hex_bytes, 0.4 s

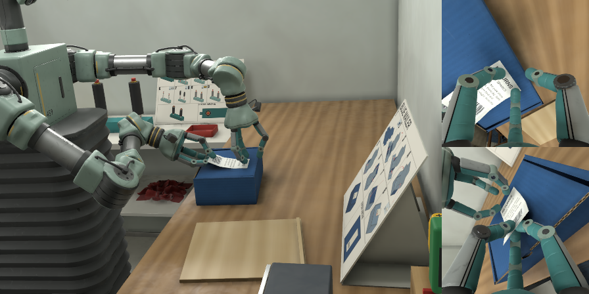R -74 483 1415, 90 42 -12, -42 91 5, 0, tips 0 -8 146, 6 3 146, -5 3 146. L 38 478 1399, 15 99 -2, 98 -15 -14, 36, tips 0 26 147, 23 -13 146, -22 -13 147. Base. Camera 583, -3 30 95, 100 9 0

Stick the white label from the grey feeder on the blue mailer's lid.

800800800800800800EF18008008008008008008008008007F47F1866800800800BD5800800800800800800800800800800800800
